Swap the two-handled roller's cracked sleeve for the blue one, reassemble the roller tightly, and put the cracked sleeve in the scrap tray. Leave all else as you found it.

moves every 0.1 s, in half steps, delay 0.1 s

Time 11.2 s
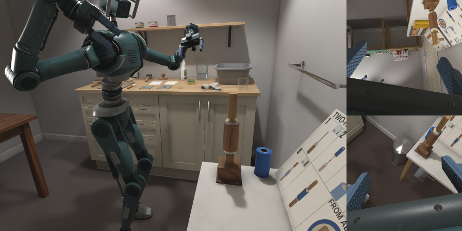C520 R453498440573566518549468419110e371524436 L526518549488558419591473467110e502539638

hold
B500499500
B501497500
B502493500
B503489500
B503485500
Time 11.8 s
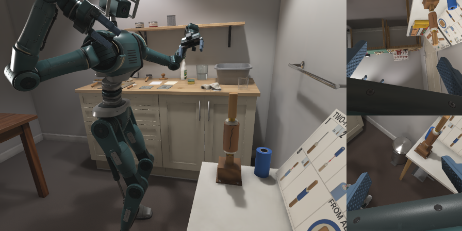C520 R453498439573566518549468419110e371524434 L526518547488558419591473467110e503539635

B504482500
B505479500
B506476501
B507473501
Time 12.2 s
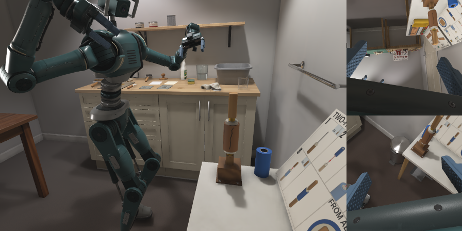C520 R454498432573566518549468419110e372524428 L526518540488558419590473467110e503539629

B507471500
B508469500
B508466500
B509464501
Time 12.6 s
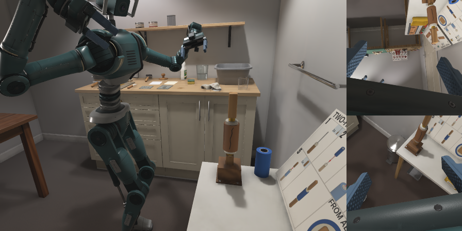C520 R456498418573566518549468419110e374524412 L528518526488558419591473467110e505539613

B509462501
B509461501
B509460500
B510460500
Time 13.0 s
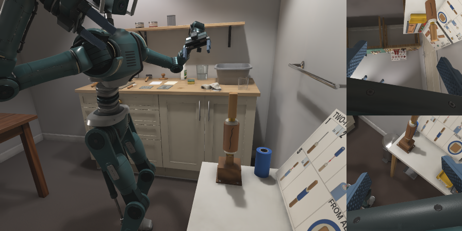C520 R458498404573566518549468419110e376524400 L530518512488558419591473467110e506539601

B510459500
B510459501
B510459501
B510460500
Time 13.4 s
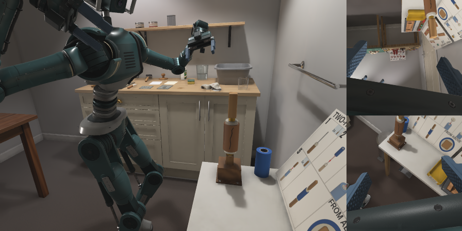C520 R460498384573566518550468419110e378524378 L532518493488558419591473467110e509539580

B510461500
B509463500
B509464501
B508466500
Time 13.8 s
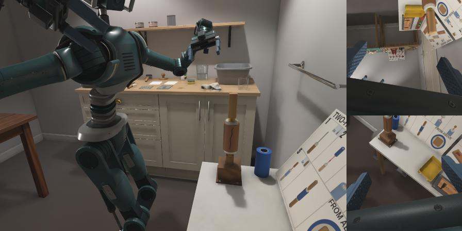C520 R462498368573566518550468419110e381524362 L535518477488558419591473467110e511539564

B508468500
B507471500
B507473501
B506476501
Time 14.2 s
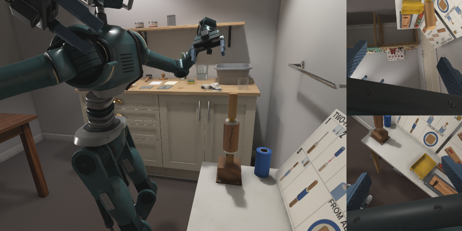C520 R464498355573566518550468419110e382524349 L536518463488558419591473467110e512539551

B505479500
B504482500
B503485500
B503489500
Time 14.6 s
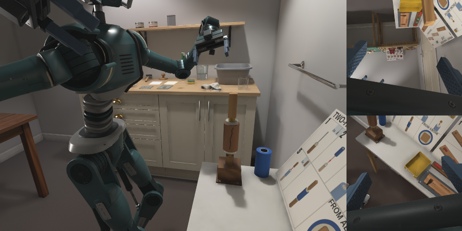C520 R465498346573566518550468420110e383524341 L537518455488558419591473467110e513539543

B502492500
hold
hold
hold
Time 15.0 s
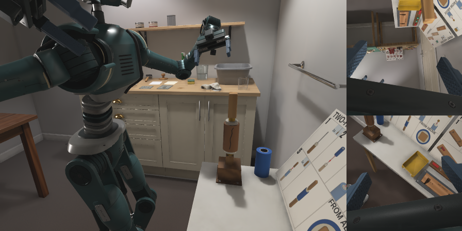C520 R466498343573566518550468420110e384524339 L538518452488558419591473467110e514539541

hold
hold
hold
hold
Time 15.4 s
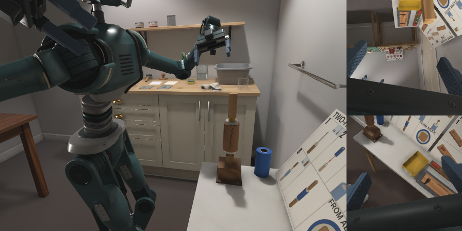C520 R466498343573566518550468420110e384524339 L538518452488558419591473468110e514539541

R502502501500500500462 L500500500500500500460
R512510503501504502500 L500500492501506496460
R527520506504508507500 L503502482504512493460
R545534509507514512500 L505504470508518488460
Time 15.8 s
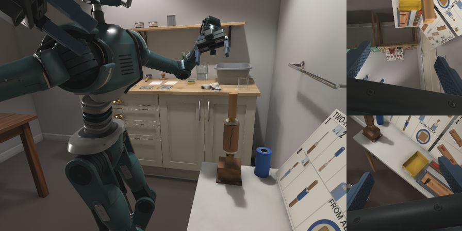C520 R467500344572567517549469418093e384523339 L538518451487559420589472465091e515538539

R561546512510520515500 L508506461509524484500
R573556515511526518500 L507510450511532478500
R578562517513528520500 L507514442514538473500
R582564518513530520500 L506520437520544468500
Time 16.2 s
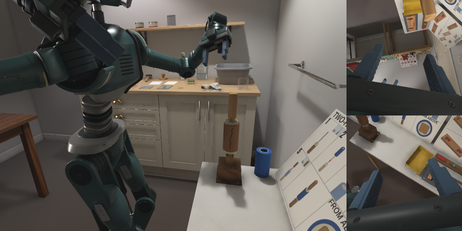C520 R478508346567573513541479411072e385517336 L539519444481565426579466450060e520535531

R584564519511530520500e565446448 L505524435523548465500
R584564519509530519500e588454443 L506530439525550466500
R582564518509532519500e607470442 L508532446527548466500e519436435
R583564516508534517500 L509532457527546466500e515432442
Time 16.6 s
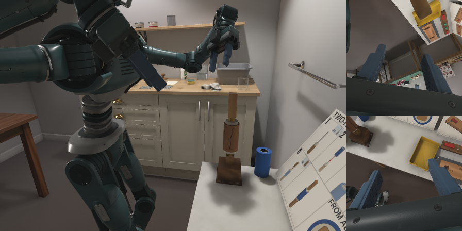C520 R496521349557582506523491403072e398506326 L540524431476580445548461422056e526526514

R585562517508534517500 L512530466528544469500e507434448
R585562517506534516500 L514530475529544471500e503436447
R585562517506534516500 L518528480529540471500e498436451
R585562517504534516500e642544494 L520526487529536473500e495444455
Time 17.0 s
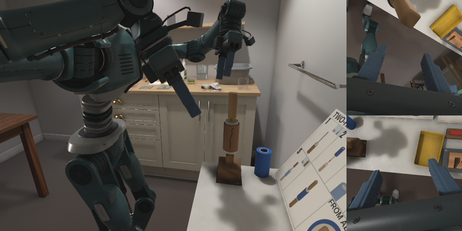C520 R515537353546589498497499400072e433508315 L542532423483595474507475404056e528509500

R585558517504534514500e629536507 L521518492526534476500e492444456
R575552516501530511500 L520512497523528480500e492454462
R562546514501526511500 L516512501520522483500
R547532510500520508500 L513506500514514489500
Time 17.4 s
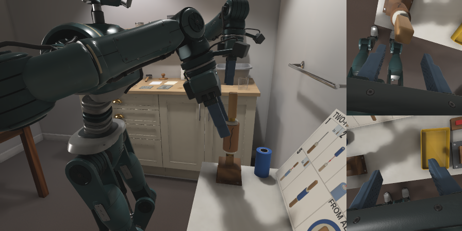C520 R530547356536593492477501403072e452514317 L546535421494600492484491402056e526501494

R531522507501514504500 L510504501509510492500
R514510502
hold
R500500500
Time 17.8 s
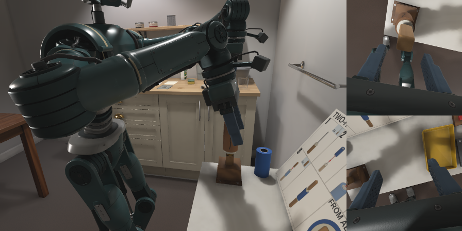C520 R537553358531594489467500406072e461517319 L548536421500600500476500403056e525499491

hold
hold
hold
L505512497500498500500
L509524497
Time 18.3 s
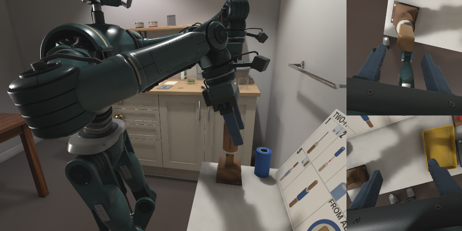C520 R537553358531594489467500406072e461517319 L548536421500600500476500403056e525499491

L511538497
L509542498500498500500
L504546499
L502544501
